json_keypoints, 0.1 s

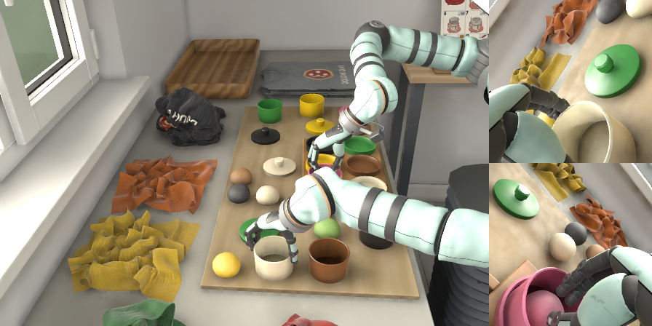R 544 57 87, 0 0 -100, 100 0 0, 15, tips 13 25 104, 20 53 105, 5 53 105. L 652 305 58, 0 0 -100, -91 42 0, 73, tips 13 3 105, 20 -82 106, 5 -82 105. Base. Camera 603 987 690, 12 -84 -53, -99 -11 -5
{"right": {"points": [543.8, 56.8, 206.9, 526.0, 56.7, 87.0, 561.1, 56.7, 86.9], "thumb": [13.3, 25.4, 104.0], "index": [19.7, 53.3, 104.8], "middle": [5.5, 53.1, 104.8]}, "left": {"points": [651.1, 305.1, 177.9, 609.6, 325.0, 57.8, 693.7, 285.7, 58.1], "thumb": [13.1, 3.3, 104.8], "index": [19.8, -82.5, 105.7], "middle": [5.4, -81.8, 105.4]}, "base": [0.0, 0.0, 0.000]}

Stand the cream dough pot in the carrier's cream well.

{"right": {"points": [541.6, 55.7, 197.9, 524.0, 55.7, 77.9, 558.6, 55.7, 77.9], "thumb": [13.2, 27.9, 103.3], "index": [19.7, 53.3, 104.9], "middle": [5.5, 51.8, 104.5]}, "left": {"points": [651.4, 305.1, 177.5, 616.2, 322.0, 57.5, 687.2, 288.8, 57.6], "thumb": [13.5, -3.2, 106.0], "index": [18.9, -76.4, 106.7], "middle": [5.4, -79.5, 105.4]}, "base": [0.0, 0.2, 0.000]}
